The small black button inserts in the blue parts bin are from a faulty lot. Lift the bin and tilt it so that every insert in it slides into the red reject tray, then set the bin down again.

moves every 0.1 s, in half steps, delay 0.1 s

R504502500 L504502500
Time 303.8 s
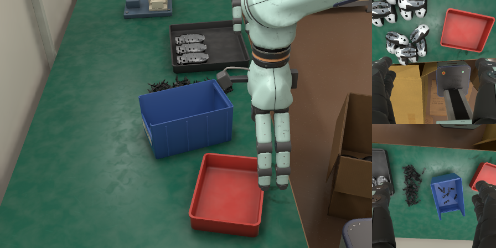C538 R531636538500600500503500400152t500408677i515590678m485590678e622548557 L531642410500600500498500600152t500592677i515409678m485409678e621548397

R504500502 L502502504500500502500t500496500i500504500m500504500
R504498504 L501502512502500504500t500493500i500508500m500508500
R503494508 L498504526501498508500t500490500i500510500m500510500
R503490512 L493508542503498512500t500490500i500510500m500510500
R505488516 L490512555503498516500t500491500i500510500m500510500
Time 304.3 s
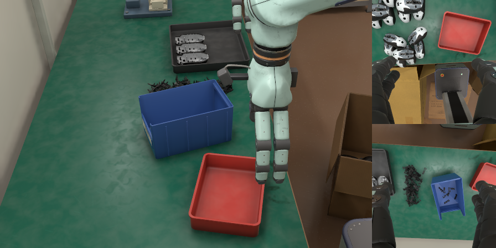C538 R531635539500600500503500400152t500408677i515590678m485590678e622547557 L530643414496600501497499600141t500583677i515419678m485419678e622548397

R503486520 L488514563505498520500t500493500i500510500m500510500
R503482522 L488514567505498520500t500494500i500510500m500510500
R502480524 L487514569505496520500t500494500i500511500m500511500
R504478524 L485516571507496522500t500493500i500511500m500511500
R504478526 L485518571507498522500t500493500i500511500m500511500
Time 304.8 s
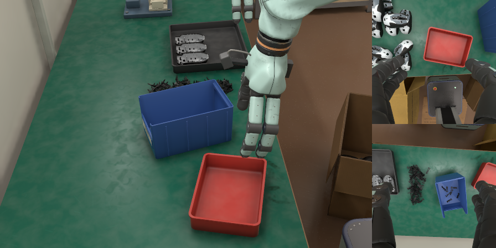C538 R531631545500600500503500400152t500408677i515590678m485590678e623547558 L526646431479598505495494600113t500571677i515435678m485435678e624545401

R504476526 L487518569505498520500t500492500i500511500m500511500
R502478528 L488518567505498520500t500492500i500511500m500511500
R502478528 L485518569505498520500t500491500i500511500m500511500
R504480526 L486520567505496520500t500491500i500505500m500505500
R502480524 L487520569505496520500t500491500i500505500m500505500
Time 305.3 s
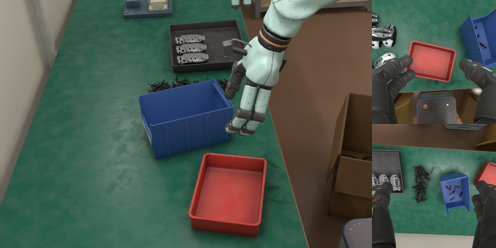C538 R531624552500600500503500400152t500408677i515590678m485590678e624547560 L520651450462592509494488599085t500559677i515452678m485452678e623544409

R505482522 L488522567505498522500t500491500i500504500m500504500e470522554
R503484520 L485522569505498520500t500491500
R505486516 L488526567505496520500t500498499i500503499m500503499
R503490512 L488526567505496520500t500490499i500509499m500509499
R503494510 L488528567503498518500t500498500i500500499m500500499
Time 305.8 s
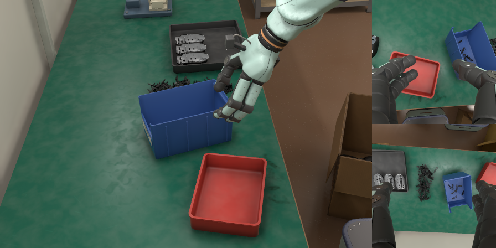C538 R531620557500600500503500400152t500408677i515590678m485590678e625547561 L515656468446583511494483598069t500548677i515457678m485457678e622545426

L488530565503498518500t500493499i500503500m500503500
R504502500 L488534565503496518500t500502500i500496501m500496501e492550628
L490534565503496518500e496560628
L488536563503498518500
L488540559503498516500
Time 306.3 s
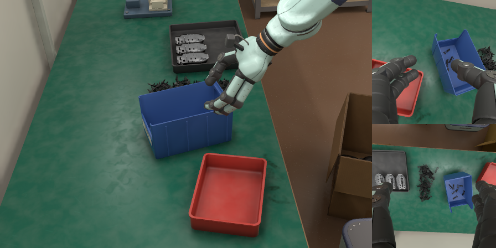C538 R531619558500600500503500400152t500408677i515590678m485590678e625547561 L511663484435575512494479598064t500544676i515457678m485457678e626552457

L488544555503496514500e483576579
L491542548501496510500e476570557
L491542542501498510500e471568544
L496538532
L499522516502500504500
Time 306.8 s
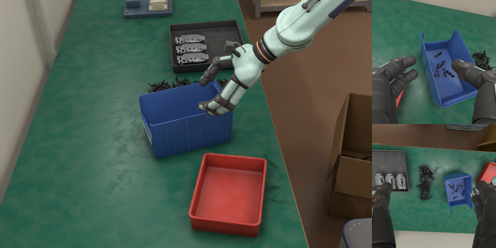C538 R531619558500600500503500400152t500408677i515590678m485590678e625547561 L508673497427568512495476597066t500545676i515457678m485457678e629566479

L502512506
hold
L504500500
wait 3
L504502500
R508502499 L506504498
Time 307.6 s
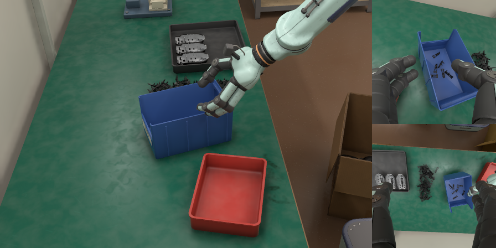C538 R531619558500600500503500400152t500408677i515590678m485590678e625547561 L507675500426566513495476597066t500545676i515457678m485457678e629570482

hold
hold
L504500500
hold
L504502500t500498500i500502500m500502500
L504508500t500495500i500505500m500505500
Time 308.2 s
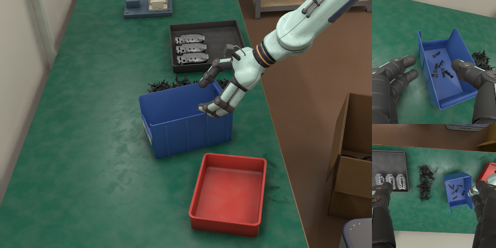C538 R531619558500600500503500400152t500408677i515590678m485590678e625546561 L507676499426566513495476597066t500545676i515457678m485457678e629570482

L502514500i500505500m500505500
R504502500 L498524500t500495500i500506500m500506500
L496532498t500495500i500506500m500506500
L496536498t500495500i500506500m500506500
L496536500t500495500i500506500m500506500
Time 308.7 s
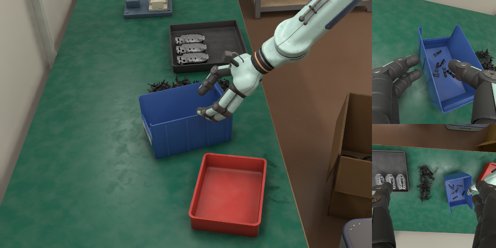C538 R531619558500600500503500400152t500408677i515590678m485590678e625546561 L506681499426566513495476597051t500538677i515464679m485464679e627573483

L496536500t500495500i500506500m500506500e457540489
L496534500t500495500i500506500m500506500e455538487
L496536498t500495500i500506500m500506500e459540489
L496534498t500495500i500506500m500506500e460542491
L496534498t500495500i500505500m500505500e460544491
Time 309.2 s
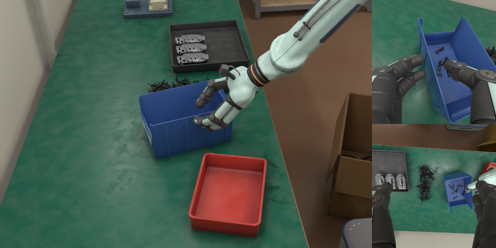C538 R531619558500600500503500400152t500408677i515590678m485590678e625546561 L504690499426566513495476597035t500531677i515473678m485473678e623579484

L496532500t500495500e463540490
L498528500t500499499i500502499m500502499e465538490
L500522500t500495498i500505498m500505498e469534490
L500514500t500499500i500501500m500501500e471528488
L502510498t500498500i500502500m500502500e473524486
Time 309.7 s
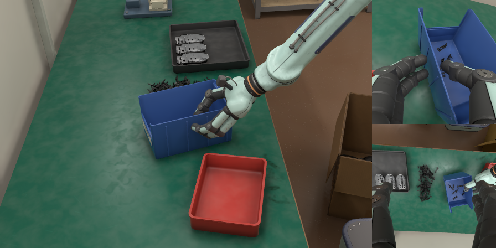C538 R531619558500600500503500400152t500408677i515590678m485590678e625546561 L503697499426566513495476597025t500525676i515478678m485478678e620586485

Lt500494499i500505499m500505499e475520486
Lt500500501i500499500m500499500
hold
Lt500501501i500500501m500500501
L502502500t500496501i500503501m500503501
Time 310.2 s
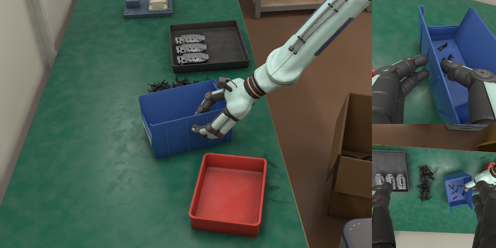C538 R531619558500600500503500400152t500408677i515590678m485590678e625546561 L503698499426566513495476597022t500523676i515479678m485479678e619587486

Lt500495500i500504500m500504500
Lt500495500i500505500m500505500
Lt500494500i500505500m500505500
Lt500495500i500505500m500505500
Lt500495500i500505500m500505500
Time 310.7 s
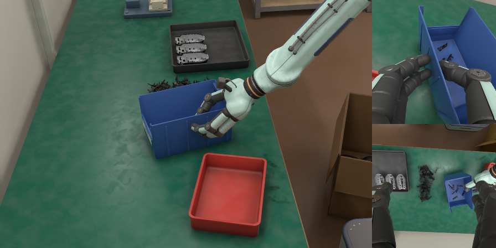C538 R531619558500600500503500400152t500408677i515590678m485590678e625546561 L502698499426566513495476597010t500517677i515485678m485485678e619587486

Lt500495500i500501500m500505500
Lt500495500m500500499
Lt500496498i500505498m500504498
Lt500489494i500512495m500511495
Lt500482490i500518492m500518493
L504498500500498500500t500480489i500518492m500518492
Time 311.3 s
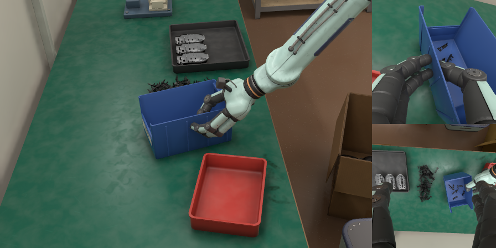C538 R531619558500600500503500400152t500408677i515590678m485590678e625546561 L502698499426566513495476597001t500511676i515487678m485488678e619587486

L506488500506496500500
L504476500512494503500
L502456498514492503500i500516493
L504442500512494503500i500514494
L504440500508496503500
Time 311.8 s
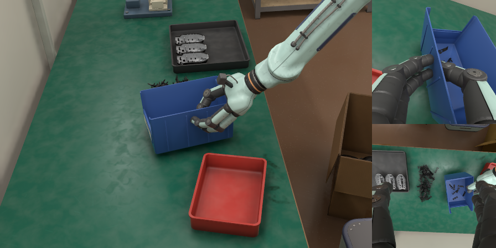C538 R531619558500600500503500400152t500408677i515590678m485590678e625547561 L502692499425565513490469595000t500511676i515492676m485488678e620583484

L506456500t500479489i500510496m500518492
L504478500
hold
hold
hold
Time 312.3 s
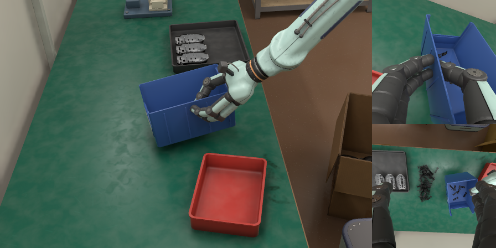C538 R531619558500600500503500400152t500408677i515590678m485590678e625547561 L503684499425564514489468594000t500511676i515492676m485488678e623577482

L504492500508500501500
L504482500514498499500
L508464495524496496500
L517450491530494494500
L529438484536492494500e461444387
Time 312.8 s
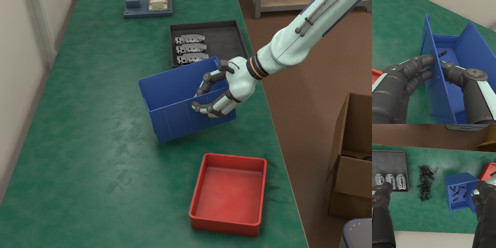C538 R531619559500600500503500400152t500408677i515590678m485590678e625546561 L503680498426564519486457589000t500511676i515492676m485488678e620572476

L541444479538490494500e465448384
L552460469538490496500e464458377
L558476466538490496500e460474377
L565490460538490496500e456488371
L569496458538490496500e456500371
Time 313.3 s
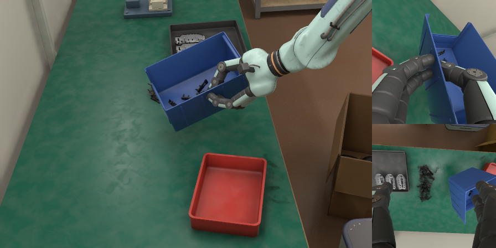C538 R531619558500600500503500400152t500408677i515590678m485590678e625546561 L515669491426559532476432569000t500511676i515492676m485488678e617555449

L571500455538492496500e458510375
L569500452540494497500i500509497m500519492e464518379
L567504450540496495500e465526386
L563506452540496495500
L553508461536496494500
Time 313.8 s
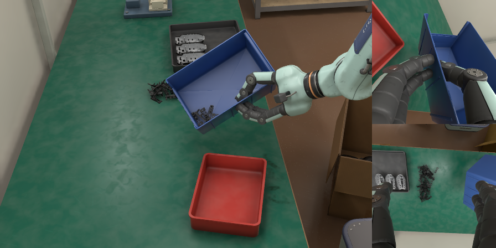C538 R531619558500600500503500400152t500408677i515590678m485590678e625546561 L532668479425550544468415542000t500511676i515492677m485488678e612553420

L542510471530498496500e468546414
L536510474526498498500e468554408
L532512474524498498500e470564400
L528512474526496498500e473572398
L526512476526496498500e478578400
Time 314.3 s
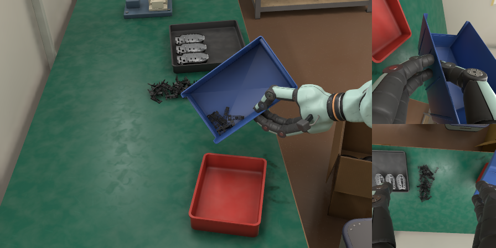C538 R531619558500600500503500400152t500408677i515590678m485590678e625546561 L541671471426541553463409519000t500511676i515492677m485488678e607562396

L524512477528498500500e482586401
L522516477528498500500t500478488i500509497e487596399
L520518477530496500500e491608399
L513524479532496498500e499624398
L509530481534496498500e506640400
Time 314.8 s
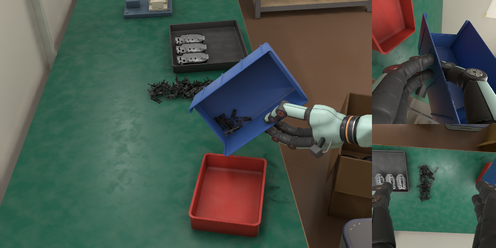C538 R531619558500600500503500400152t500408677i515590678m485590678e625546561 L546674465424530558461408496000t500511676i515492677m485488678e605582370

L503534482536496500500e514648409
L503532484536496500500e525650419
L503526486532496500500e537642430
L501514486530498500500e544624441
L501506490528500498500e547606453
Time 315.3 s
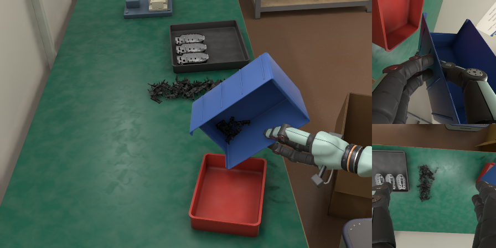C538 R531619558500600500503500400152t500408677i515590678m485590678e625546561 L545681460422514561460414468000t500511676i515492677m485488678e611617347

L499504492524502498500e549598463
L500502494522506495500e552592469
L500504494522506493500e554594475
L500504494522508493500e557598482
L499506492522508493500e561602490
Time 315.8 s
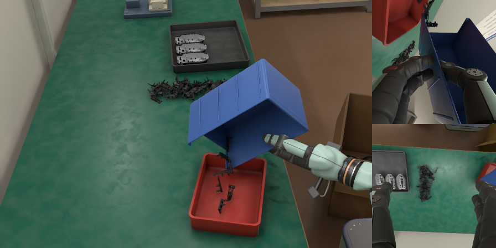C538 R531619558500600500503500400152t500408677i515590678m485590678e625546561 L544682458424505565454425452000t500511676i515492677m485489678e626642336

L501506492520508493500e564606498
L503506490520510493500e568612508
L505504490520510493500e569614519
L505504492520508493500e566618532
L504504494516506495500e556608540
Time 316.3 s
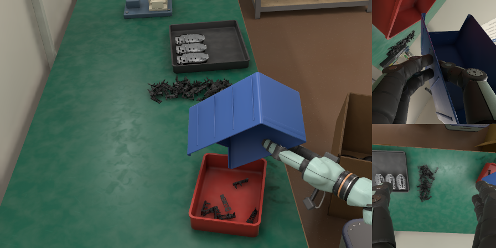C538 R531619558500600500503500400152t500408677i515590678m485590678e625546561 L544684456430499571444439444000t500511676i515491677m485490677e645667334

L504502496512504497500
hold
L504498502504502502500t500478487m500514493
hold
Lt500478488i500513495
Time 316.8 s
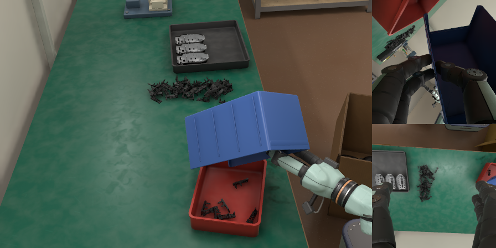C538 R531619558500600500503500400152t500408677i515590678m485590678e625547561 L544685455432495573441445441000t500510676i515489678m485492677e655682339

hold
hold
hold
L504496506t500480489i500516494m500513494
hold
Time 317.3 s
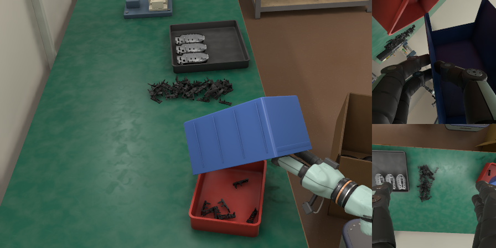C538 R531619558500600500503500400152t500408677i515590678m485590678e625547561 L544684455432495573441445441000t500510675i515488678m485492677e656684339

hold
hold
L502492502494498504500
L502486506490496507500e447446485
L501480512481492511500e429422481
